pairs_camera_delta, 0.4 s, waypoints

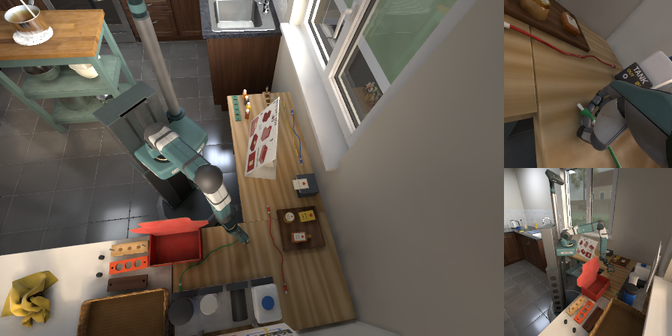R -59 381 1240, -9 46 88, 74 62 -25, 2, tips 18 34 105, 19 58 107, 6 44 71. Base. Camera 2037, 6 -44 -89

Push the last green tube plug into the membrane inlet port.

position x=+2 y=+7 z=-4 rotation rx=-0.1 ry=-0.3 rz=-0.2 grip=-2 thumb thumb_x=+1 thumb_y=+7 thumb_z=-2 index index_x=+1 index_y=-9 index_z=-4 middle middle_x=+0 middle_y=+0 middle_z=-5 | base forward=+0 left=+0 turn_left=+0.0
